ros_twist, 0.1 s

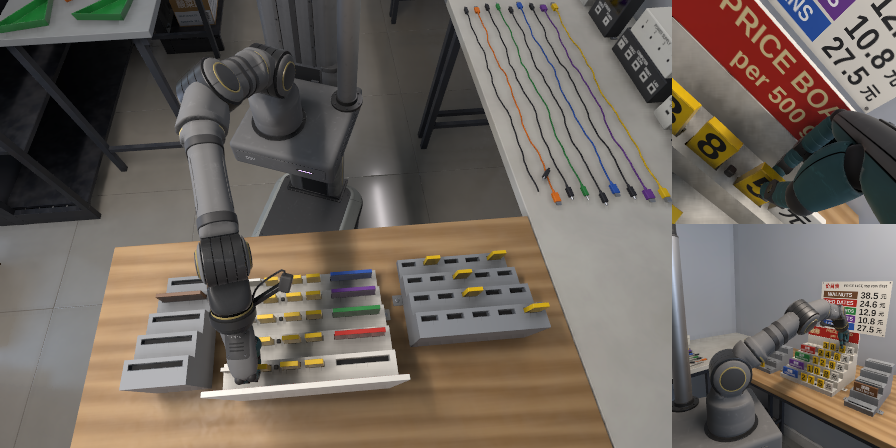R 667 213 993, 7 3 -100, 94 33 8, 0, tips 13 31 105, 13 46 106, 6 38 53. Base. Camera 683 362 1625, -43 -14 -89, -29 96 -1

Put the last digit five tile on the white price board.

twist: {linear: {x: 0.000, y: 0.000, z: 0.000}, angular: {x: 0.00, y: 0.00, z: 0.00}}
gripper: {position: 0.002}
thumb: {thumb_x: -0.001, thumb_y: -0.028, thumb_z: 0.005}
index: {index_x: -0.001, index_y: 0.026, index_z: 0.005}
middle: {middle_x: 0.000, middle_y: 0.000, middle_z: 0.000}
cmd_vel: {linear: {x: 0.000, y: 0.000}, angular: {z: 0.00}}
